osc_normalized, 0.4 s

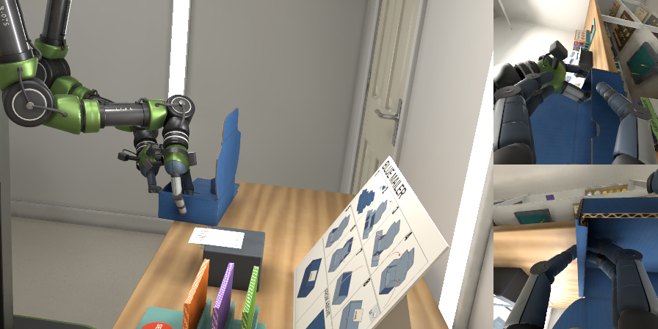R 490 -104 36, 22 -13 -97, 1 99 -13, 4, tips 0 0 145, 12 22 145, -12 20 146. L 412 -31 94, 47 -88 1, -7 -4 -100, 63, tips 0 41 146, 12 -40 146, -12 -40 147. Base. Camera 722 -1307 503, -7 96 -27, 99 10 9

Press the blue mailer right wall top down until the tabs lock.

[0.000, 0.000, 0.000, 0.000, 0.000, 0.000, 1.00, 0.000, 0.000, 0.000, 0.000, 0.000, 0.000, 0.000, 0.000, 0.000, 0.016, 0.370, 0.130, 0.317, -0.143, 0.028, -0.01, 0.000, 0.000, 0.000, 0.000, 0.000, 0.000, 0.000, 0.000, 0.000, 0.000, 0.000, 0.000]
